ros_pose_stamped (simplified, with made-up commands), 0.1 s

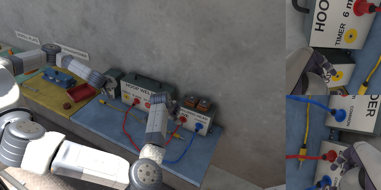R 669 -292 136, 43 -52 -73, 49 82 -30, 17, tips 15 24 124, 15 69 125, 6 43 74, -10 40 66, -22 39 60. L 557 141 127, -1 55 -83, -100 -1 1, 16, tips 15 -25 125, 15 -69 126, 6 -43 74, -10 -40 66, -21 -39 60. Base. Camera 61 -705 853, 53 58 -62, 74 -67 1
right_pose: {position: {x: 0.6693, y: -0.2917, z: 0.1358}, orientation: {x: 0.197, y: 0.910, z: -0.226, w: 0.287}}
right_gripper: {position: 0.0170}
right_thumb: {thumb_x: 0.0150, thumb_y: 0.0244, thumb_z: 0.1242}
right_index: {index_x: 0.0153, index_y: 0.0692, index_z: 0.1252}
right_middle: {middle_x: 0.0063, middle_y: 0.0435, middle_z: 0.0742}
right_ring: {ring_x: -0.0098, ring_y: 0.0401, ring_z: 0.0662}
right_little: {little_x: -0.0215, little_y: 0.0389, little_z: 0.0596}
left_pose: {position: {x: 0.5568, y: 0.1411, z: 0.1266}, orientation: {x: -0.679, y: 0.675, z: 0.208, w: 0.200}}
left_gripper: {position: 0.0164}
left_thumb: {thumb_x: 0.0151, thumb_y: -0.0246, thumb_z: 0.1247}
left_index: {index_x: 0.0154, index_y: -0.0687, index_z: 0.1257}
left_middle: {middle_x: 0.0063, middle_y: -0.0435, middle_z: 0.0744}
left_ring: {ring_x: -0.0098, ring_y: -0.0401, ring_z: 0.0659}
left_little: {little_x: -0.0214, little_y: -0.0392, little_z: 0.0596}
base: {forward: 0.0000, left: 0.0000, turn_left: 0.000}

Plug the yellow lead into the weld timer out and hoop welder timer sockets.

right_pose: {position: {x: 0.6639, y: -0.2812, z: 0.1372}, orientation: {x: 0.250, y: 0.900, z: -0.220, w: 0.282}}
right_gripper: {position: 0.0176}
right_thumb: {thumb_x: 0.0154, thumb_y: 0.0237, thumb_z: 0.1243}
right_index: {index_x: 0.0150, index_y: 0.0695, index_z: 0.1252}
right_middle: {middle_x: 0.0060, middle_y: 0.0434, middle_z: 0.0737}
right_ring: {ring_x: -0.0097, ring_y: 0.0402, ring_z: 0.0655}
right_little: {little_x: -0.0213, little_y: 0.0390, little_z: 0.0597}
left_pose: {position: {x: 0.5528, y: 0.1766, z: 0.0985}, orientation: {x: -0.735, y: 0.613, z: 0.218, w: 0.191}}
left_gripper: {position: 0.0168}
left_thumb: {thumb_x: 0.0156, thumb_y: -0.0243, thumb_z: 0.1249}
left_index: {index_x: 0.0152, index_y: -0.0691, index_z: 0.1257}
left_middle: {middle_x: 0.0063, middle_y: -0.0434, middle_z: 0.0744}
left_ring: {ring_x: -0.0099, ring_y: -0.0402, ring_z: 0.0659}
left_little: {little_x: -0.0213, little_y: -0.0392, little_z: 0.0592}
base: {forward: 0.0000, left: 0.0001, turn_left: 0.000}
